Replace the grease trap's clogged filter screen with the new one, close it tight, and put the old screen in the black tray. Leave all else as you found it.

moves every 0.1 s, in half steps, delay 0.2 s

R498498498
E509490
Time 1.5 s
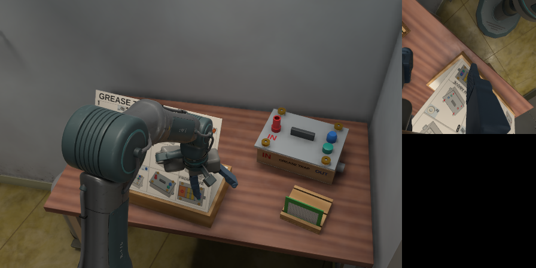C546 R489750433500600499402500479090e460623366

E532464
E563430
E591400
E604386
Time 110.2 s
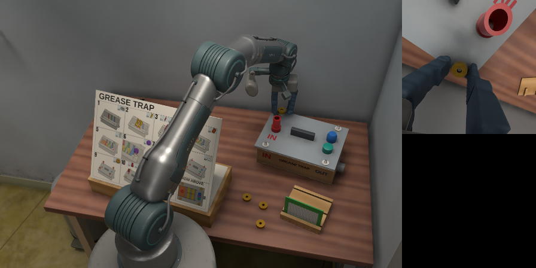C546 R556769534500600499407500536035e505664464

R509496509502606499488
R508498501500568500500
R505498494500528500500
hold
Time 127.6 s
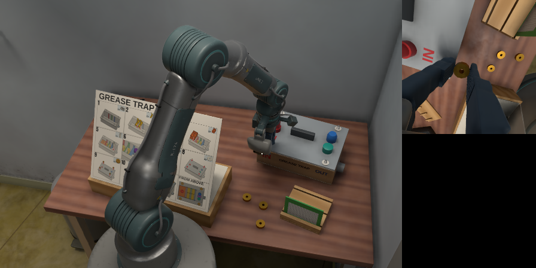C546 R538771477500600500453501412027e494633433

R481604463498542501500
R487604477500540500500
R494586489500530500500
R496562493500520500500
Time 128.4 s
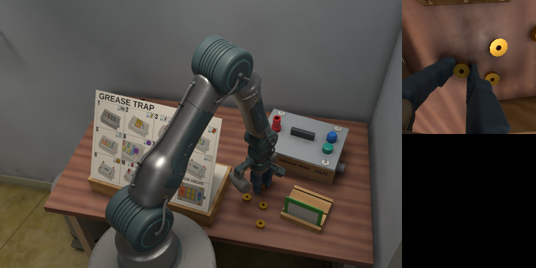C546 R534800470500600500425500433027e507647444

hold
hold
R497498497500500500511
hold
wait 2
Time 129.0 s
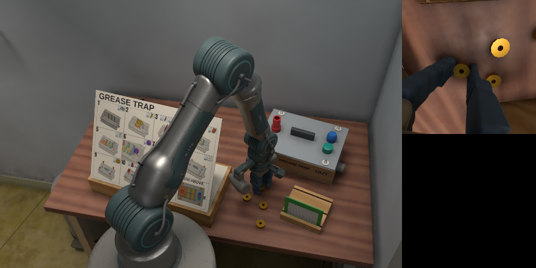C546 R534801471500600500425500433030e508648445

R498492496
R495480493
R495456493
R497426497500502500500
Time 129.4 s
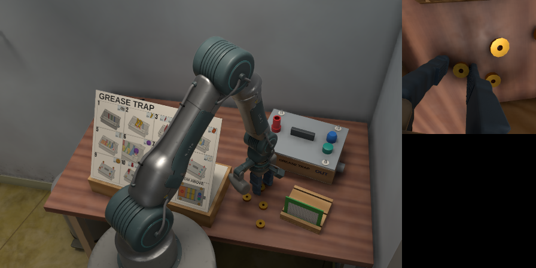C546 R534800470500600500425500433038e507647444

R504400501500508500492
R510388506500514500500
R527392515500530500500
R547408527500550500500
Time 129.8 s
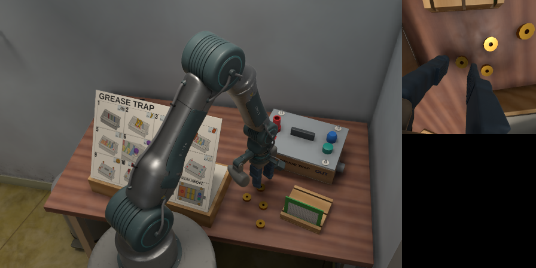C546 R534784470500600500423500436038e498636435

R561430538502568501500
R566450546501580503500
R562462549499588502500
R556468549500590500500
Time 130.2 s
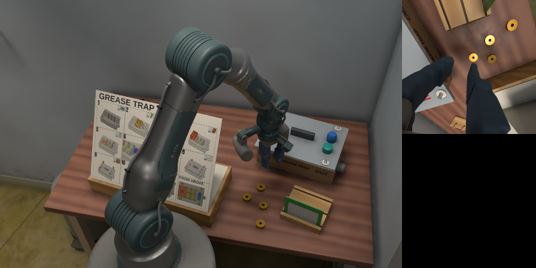C546 R544768477500600500405500468030e496634432

R550470548500590498500
R548472549502588498500
R549474550502588500500
R551478550502590499500
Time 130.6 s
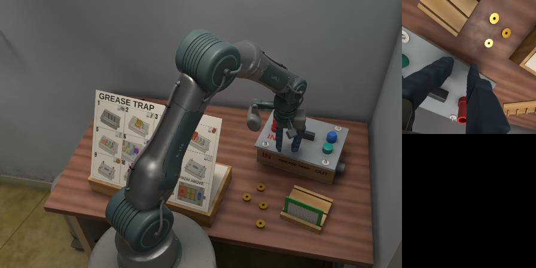C546 R556762487500600499405500530030e501638437

R551478549500590500500
R550478549500590500500
R546482547503588500500
R540488538503590499500
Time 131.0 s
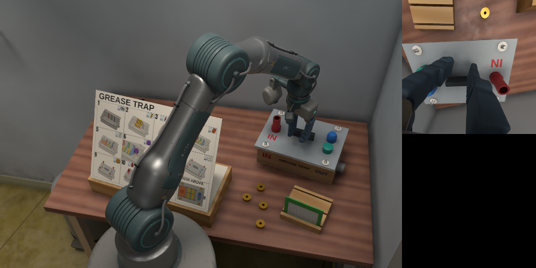C546 R566757498500600499441500581030e507645442

R528492527501590498500
R519496517500590498500
R509500511502582498500
R504504504502570500500
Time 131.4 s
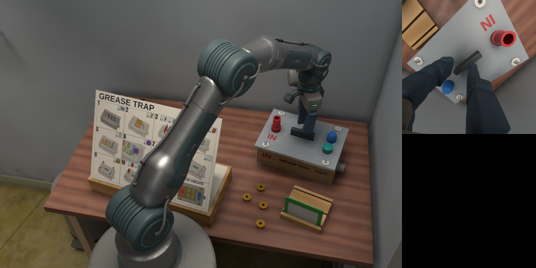C546 R574756506500600499508501600030e510651446

R502502500502550500500
R499500498500524500500
hold
R498498496500500500500
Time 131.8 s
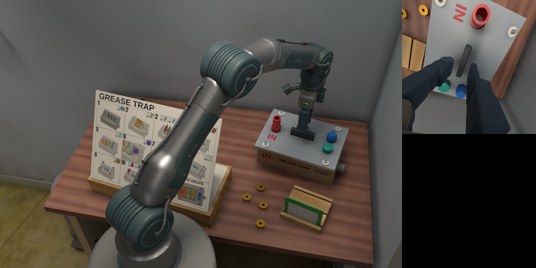C546 R575757507500600500543500590030e511652447

R498498496
R498500496
R497514495
R497532493
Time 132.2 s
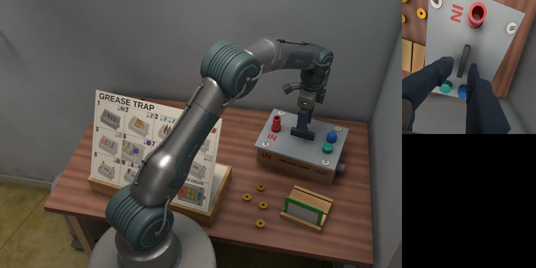C546 R575757507500600500543500590030e511652447

R497540493
R497538495
R498534496
R498530496502500499490
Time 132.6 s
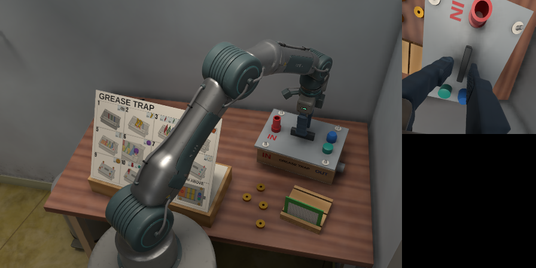C546 R575763506500600500543500590030e513655448

R496518495
R494506492
hold
R497498495
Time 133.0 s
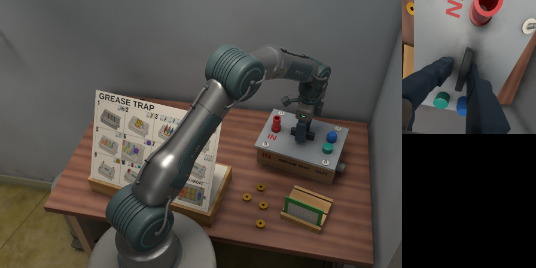C546 R574769506500600500543500590021e514656449

hold
R498498496500500500480
hold
hold
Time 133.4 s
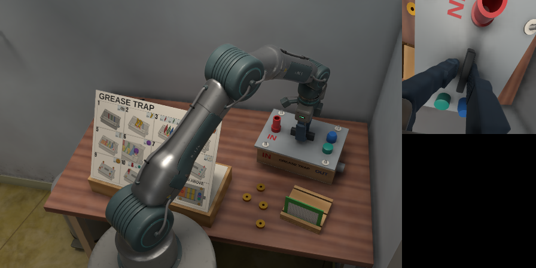C546 R574769505500600500543500590014e514656448

hold
hold
hold
R499488498
R499480498
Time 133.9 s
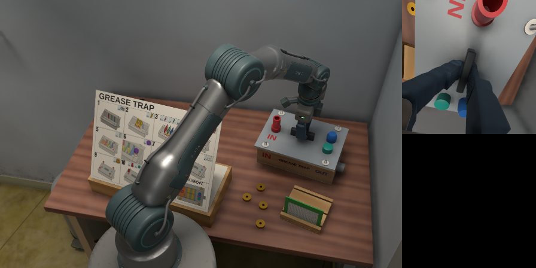C546 R574769505500600500543500590013e514656448

R499470498
R498470496
R498468496
R498470496
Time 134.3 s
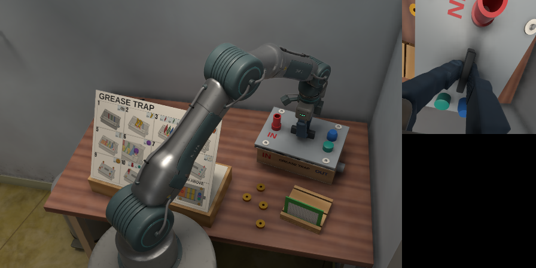C546 R574766505500600501543500590013e513654448

R499478498
hold
hold
hold
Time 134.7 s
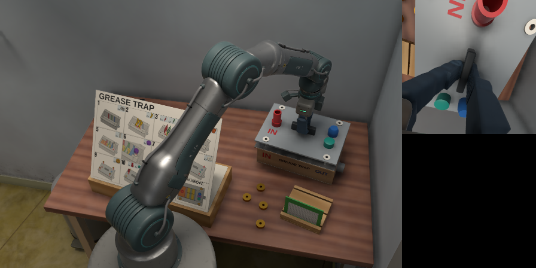C546 R574763505500600501543500590013e512653447

hold
R496484497500496500500
R496478497500492500500
R496478497499488498500
R497486497499486498500
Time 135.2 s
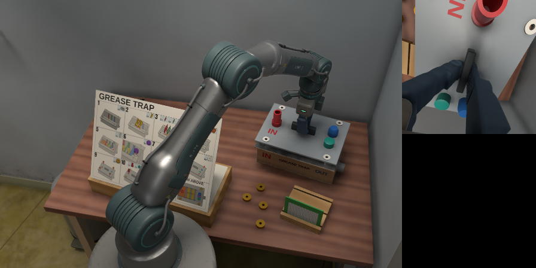C546 R574762505500600500542500591013e512652447

R497490499500484500500
R497490499500484500500
R495490498500484500500
R493490498500484500500
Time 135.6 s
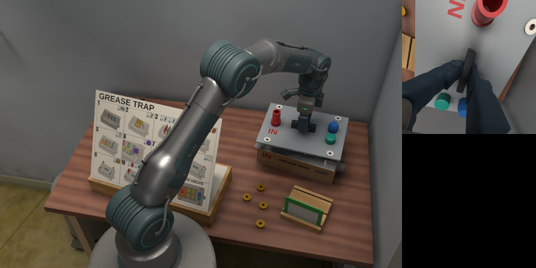C546 R574760505500600500532500595013e511652446

R494490500500484500500
R494490500500484500500
R492490500500484500500
R490490500500484500500
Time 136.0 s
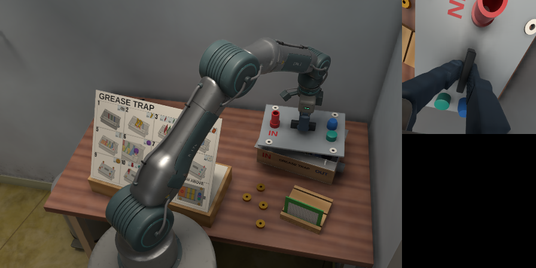C546 R573759505500600500521500598013e510651446

R488492502500482500500
R486492502500482500500
R484492504500482500500
R482492505500482500500
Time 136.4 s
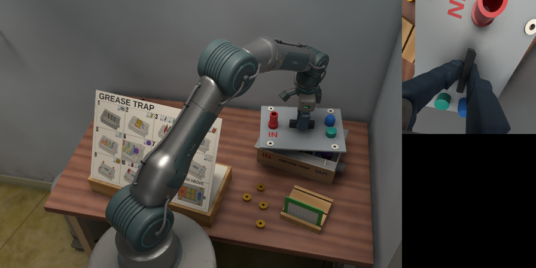C546 R571758506500600500508500600013e509650447

R478492507500482500500
R476492508500482500500
R472492509500480500500
R467492510500480500500
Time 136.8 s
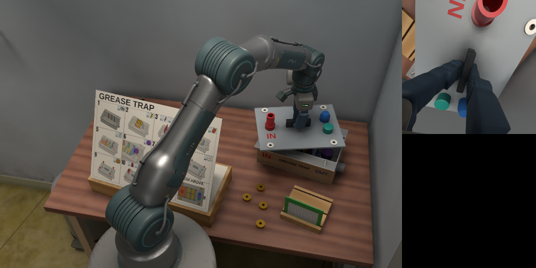C546 R568758508500600500495500600013e507649447

R465494513500480500500
R464492513500480500500
R465494512500480500500
R467494512500480500500
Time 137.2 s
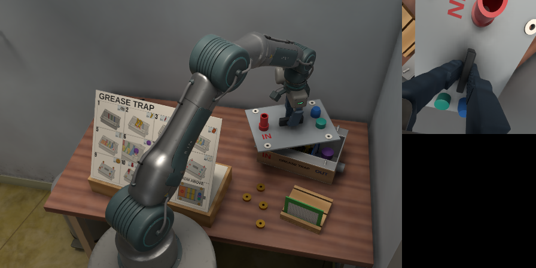C546 R561758511500600500479500598013e504648448

R466494512500478500500
R465492513500478500500
R465492512500480500500
R463492512500480500500
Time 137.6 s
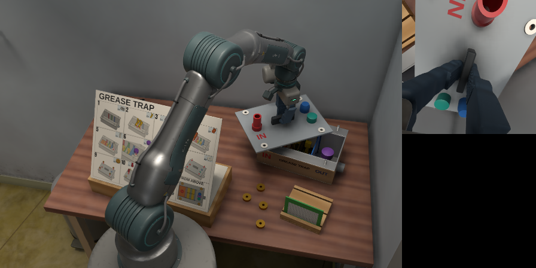C546 R554758514500600500465500594013e501646449

R465494511500480500500
R466494513500480500500
R464494513500480500500
R464492512500478500500
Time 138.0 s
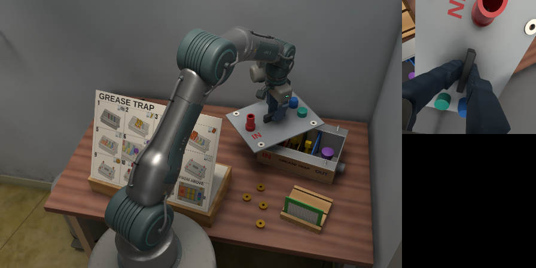C546 R547757517500600500452500587013e497645450

R464492513501478498500
R465492513501480498500
R463492513500480500500
R463494512500478500500
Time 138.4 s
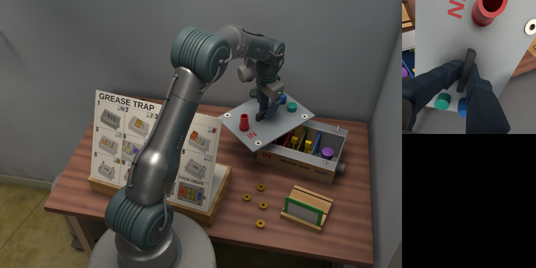C546 R541757520500600500440500580013e494644451

R464494512500478500500
R462494512500480500500
R465492513500480500500
R463494513501478501500
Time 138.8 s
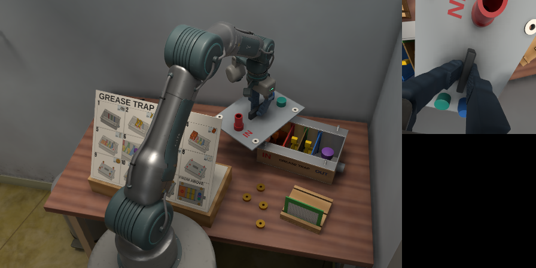C546 R534757523500600500429500570013e490643453

R464496513501478501500
R463496512500480500500
R464498512500482500500
R465502512500482500500
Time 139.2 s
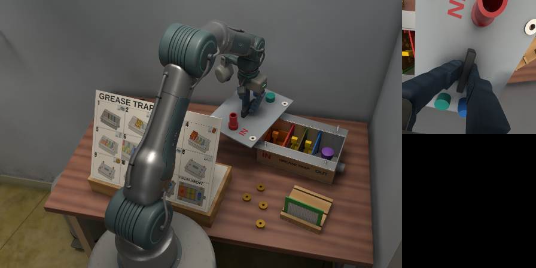C546 R526757526500600500418500557013e487643454

R469508511500484500500
R473512509502486499500
R478520506502490499500
R484526504500494500500
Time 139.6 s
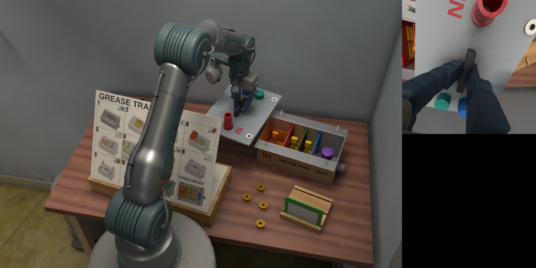C546 R520759529500600500412500548013e485643456

R488532502500496500500
R492534502
R493536499500498500500
R495538498
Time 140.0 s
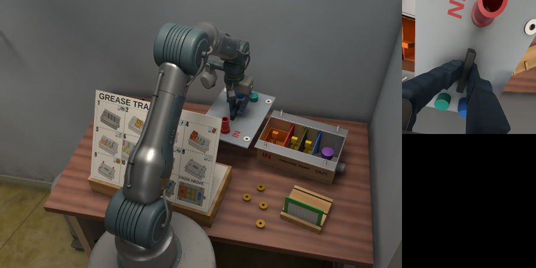C546 R518766530500600500410500544013e485646459

R496538500
R496538500
R496538497502498499500
R496538497
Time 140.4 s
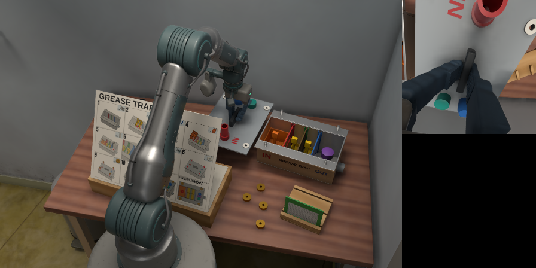C546 R517775531500600500410500544013e486650463

R496538497
R497538499
R499540498
R499534498
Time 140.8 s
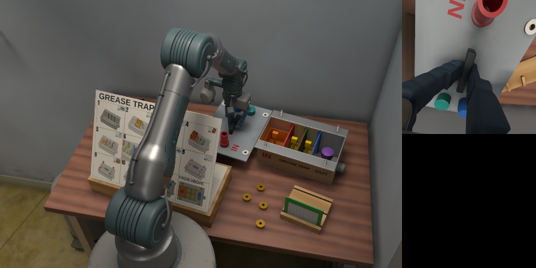C546 R516784531500600500410500543013e488654466

R498520496
hold
hold
hold
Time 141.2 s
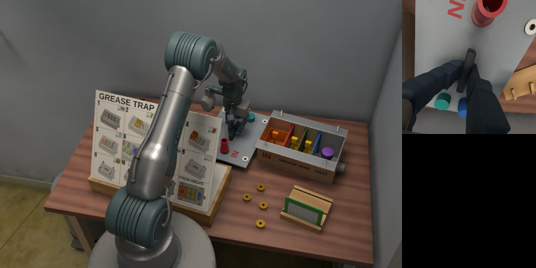C546 R516791531500600500410500543013e489657469

hold
R499506498
R499516498
R499514498
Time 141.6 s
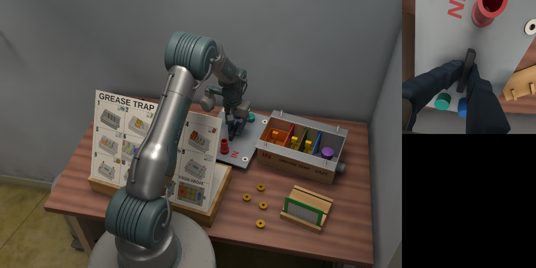C546 R516792531500600500410500543013e489658469

hold
hold
hold
hold
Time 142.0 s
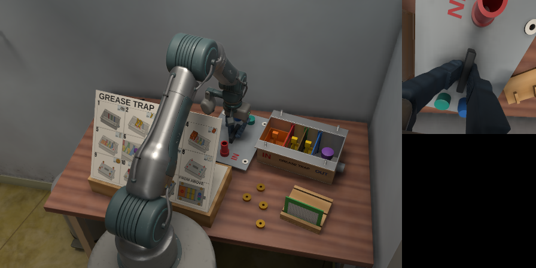C546 R516793531500600500410500543013e489659470

R505500496499502498500
R512506492
R510512493
R505514496500500500500
R500514496
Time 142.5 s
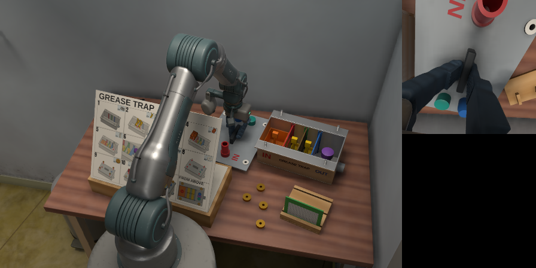C546 R518795530500600500410500543013e490661470

R499510498
hold
R499498498
hold
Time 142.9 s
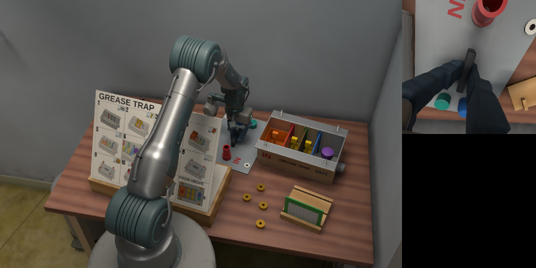C546 R518798530500600500410500543013e491663471

hold
R499494498500500500500
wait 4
R499498498500500500511
hold
hold
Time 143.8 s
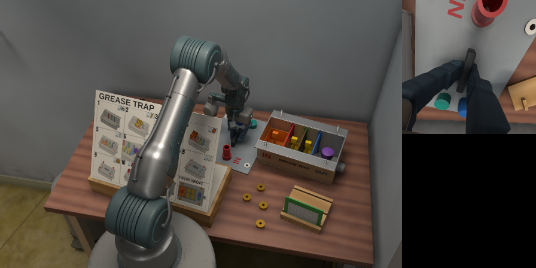C546 R518798530500600500410500543019e491663471

hold
R498494496
R495484498
R493466499
R495438498
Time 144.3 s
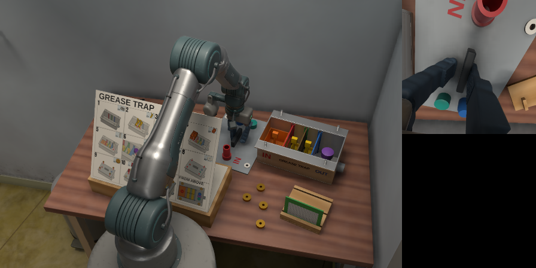C546 R518797530500600499410500543024e491662471

R500414496502500499492
R514400487
R529400477
R555420462
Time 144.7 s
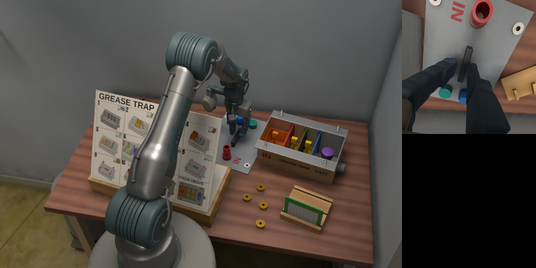C546 R519783529500600501410500543023e488653465

R575444448
R590462438
R592468437
R592468437
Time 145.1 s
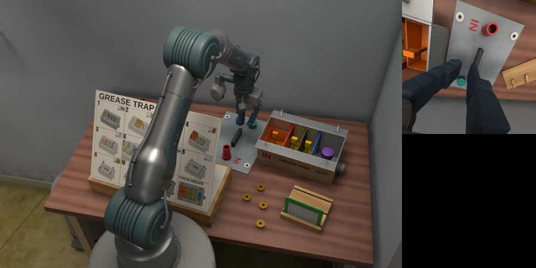C546 R533770520500600501410499543016e493647455

R591470436
R591470436
R592474438
R588480439
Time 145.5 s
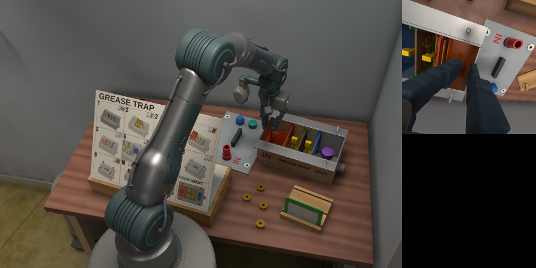C546 R549765510499600501410499543016e501645448

R578492446
R551514464
R524528481
R505522493
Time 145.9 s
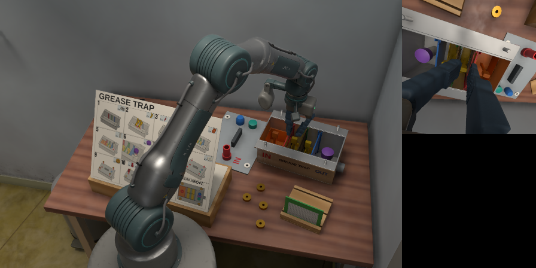C546 R567762499499600501410499543016e508647443

R500506496499500498500
hold
hold
R497500499500500500497
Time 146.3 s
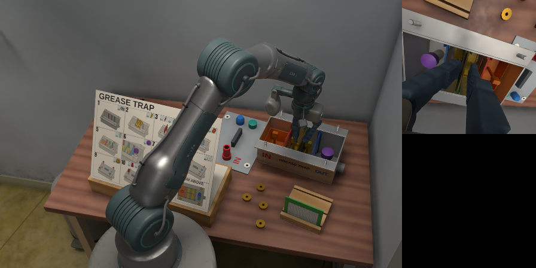C546 R568766497500600500410500543016e510648444

R499520498
R501540497
R501550497
R499546498
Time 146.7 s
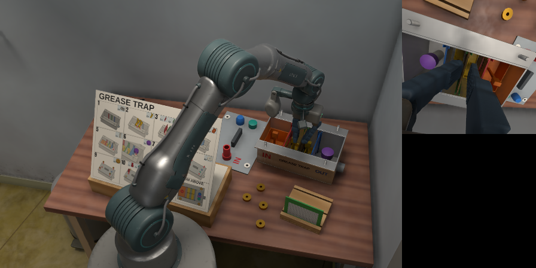C546 R569771497500600500410500543013e511650445

R498540496
R498534496501498497500
R503522496
R505510496
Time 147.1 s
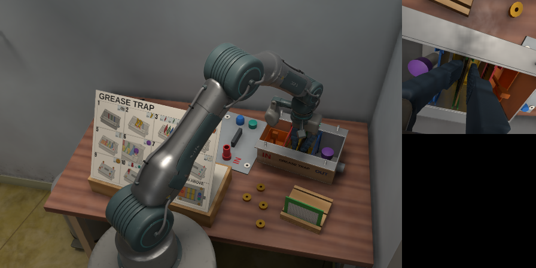C546 R569780497500600500410500543013e514655447

hold
hold
hold
R499498498500500500487
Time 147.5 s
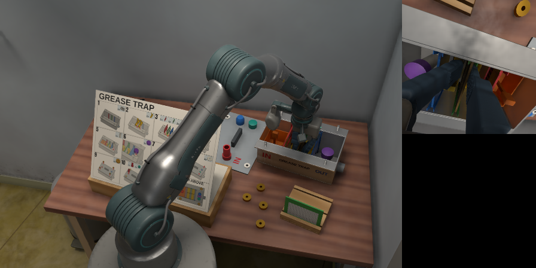C546 R570781497501600500410501543013e514655448

hold
hold
hold
hold
hold
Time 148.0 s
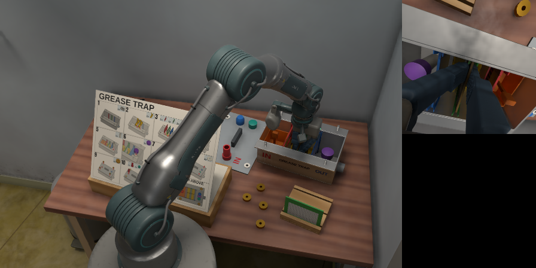C546 R570782497500600500410500543003e514656448

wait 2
R498480496
R496462497
R496440497
R497426499
R499410498
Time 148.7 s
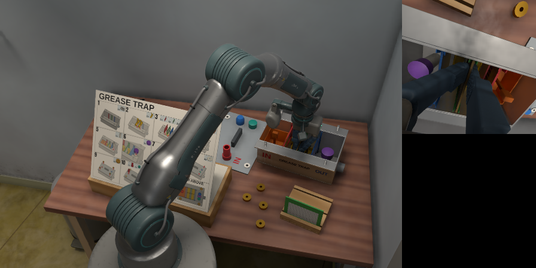C546 R570777497500600500410501543002e513652446

R499402498
R498404496
R495414498
R480440505499492503500
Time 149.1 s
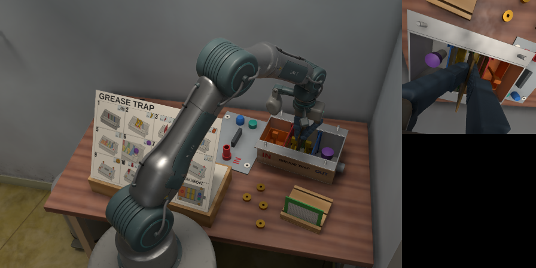C546 R570760497501600500410501543002e507645441

R459466513500484504500
R428488526502482505500
R402498536503486507500
R387504540504490509500
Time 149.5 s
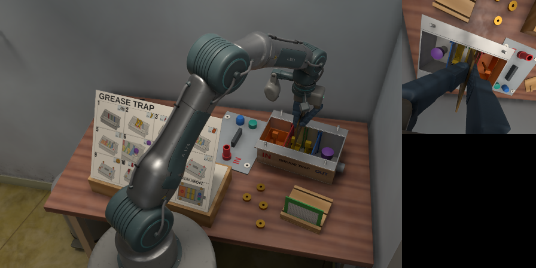C546 R562749500498600500406498535002e502641440

R384506543504492511500
R386508542504492511500
R386508543504492511500
R386508543503492511500
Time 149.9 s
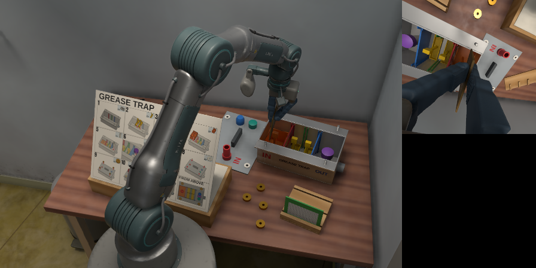C546 R542751508493600502405493529002e493638443

R385508543505494511500
R385510542505494511500
R385510542503494512500
R385510543503492512500
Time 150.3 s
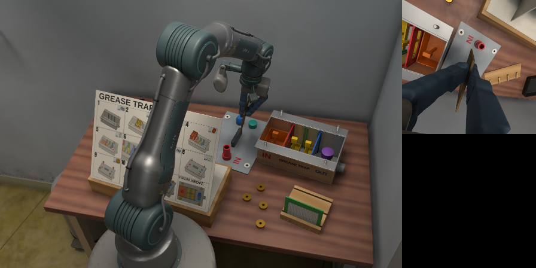C546 R519753517486599503404486524002e486637446

R385510544503492512500
R384508542503492514500
R384510542503494514500
R386510544504494511500
